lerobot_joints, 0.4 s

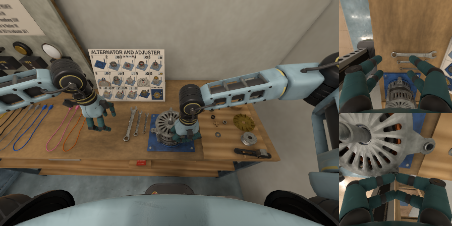R joints 102 30 -109 123 -83 74 -9, 326 -61 111, -8 -2 -100, 14 -99 0, 0, tips 19 -8 108, 19 8 109, -19 6 107, -19 -5 107. L joints 108 73 -108 128 -86 86 54, 379 260 163, 0 0 -100, 100 0 0, 55, tips 19 35 132, 19 -36 131, -19 -35 131, -19 35 131. Torso joints 738. Base. Head 0 54. Camera 126 2 576, 58 0 -81, 0 -100 0
{"right_j1.pos": 102.0, "right_j2.pos": 30.2, "right_j3.pos": -109.2, "right_j4.pos": 122.9, "right_j5.pos": -83.4, "right_j6.pos": 74.3, "right_j7.pos": -8.8, "right_grip.pos": 0, "right_thumb_x.pos": 18.6, "right_thumb_y.pos": -8.3, "right_thumb_z.pos": 108.4, "right_index_x.pos": 18.6, "right_index_y.pos": 8.3, "right_index_z.pos": 108.6, "right_middle_x.pos": -18.6, "right_middle_y.pos": 5.5, "right_middle_z.pos": 107.0, "right_ring_x.pos": -18.6, "right_ring_y.pos": -5.0, "right_ring_z.pos": 107.1, "left_j1.pos": 108.3, "left_j2.pos": 72.5, "left_j3.pos": -107.5, "left_j4.pos": 127.9, "left_j5.pos": -86.0, "left_j6.pos": 86.5, "left_j7.pos": 54.2, "left_grip.pos": 49, "left_thumb_x.pos": 18.7, "left_thumb_y.pos": 35.5, "left_thumb_z.pos": 131.5, "left_index_x.pos": 18.6, "left_index_y.pos": -35.6, "left_index_z.pos": 131.3, "left_middle_x.pos": -18.6, "left_middle_y.pos": -35.2, "left_middle_z.pos": 131.1, "left_ring_x.pos": -18.6, "left_ring_y.pos": 34.6, "left_ring_z.pos": 131.1, "t1.pos": 738.1, "forward.pos": 0.0, "left.pos": 0.0, "turn_left.pos": 0.0, "pan.pos": 0.1, "tilt.pos": 54.4}

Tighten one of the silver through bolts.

{"right_j1.pos": 102.2, "right_j2.pos": 30.0, "right_j3.pos": -109.9, "right_j4.pos": 122.8, "right_j5.pos": -84.7, "right_j6.pos": 69.3, "right_j7.pos": 42.9, "right_grip.pos": 0, "right_thumb_x.pos": 18.6, "right_thumb_y.pos": 0.7, "right_thumb_z.pos": 101.4, "right_index_x.pos": 18.6, "right_index_y.pos": -6.8, "right_index_z.pos": 96.6, "right_middle_x.pos": -18.6, "right_middle_y.pos": -5.5, "right_middle_z.pos": 98.0, "right_ring_x.pos": -18.6, "right_ring_y.pos": 6.0, "right_ring_z.pos": 98.1, "left_j1.pos": 108.2, "left_j2.pos": 72.6, "left_j3.pos": -107.6, "left_j4.pos": 127.9, "left_j5.pos": -86.2, "left_j6.pos": 86.3, "left_j7.pos": 54.2, "left_grip.pos": 49, "left_thumb_x.pos": 18.7, "left_thumb_y.pos": 36.1, "left_thumb_z.pos": 131.4, "left_index_x.pos": 18.6, "left_index_y.pos": -35.5, "left_index_z.pos": 131.4, "left_middle_x.pos": -18.6, "left_middle_y.pos": -35.1, "left_middle_z.pos": 131.3, "left_ring_x.pos": -18.6, "left_ring_y.pos": 34.3, "left_ring_z.pos": 131.2, "t1.pos": 739.5, "forward.pos": -0.1, "left.pos": 0.1, "turn_left.pos": 0.0, "pan.pos": 0.0, "tilt.pos": 54.4}
